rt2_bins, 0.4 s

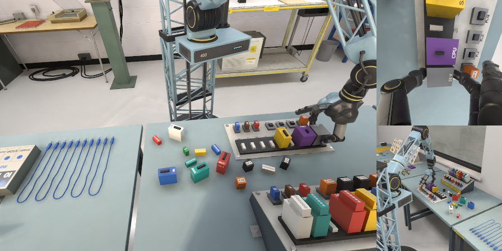R 713 154 62, -14 4 -99, -93 34 14, 56, tips 0 -40 175, 30 106 171, 0 38 178, -30 97 176. Camera 964 -509 585, -67 30 -68, 44 90 -3

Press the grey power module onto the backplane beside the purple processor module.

0 128 128 144 128 128 128 136 128 120 128 128 135 123 128 137 128 128 139 122
